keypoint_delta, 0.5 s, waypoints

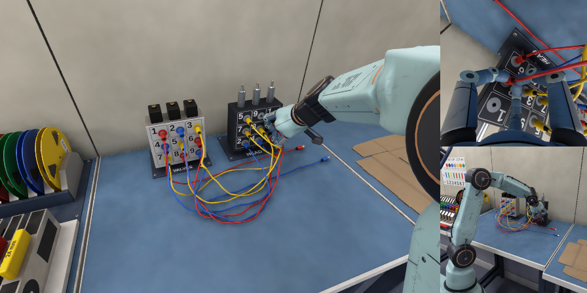R 172 390 581, -22 74 64, -91 9 -42, 7, tips 0 -16 135, 9 6 129, -2 8 130. Base. Head -18 38. Camera 488, 0 62 79, 100 0 0

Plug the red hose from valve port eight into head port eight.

R497499499503500502495501498t500496497i508504502m486502501 B499500500
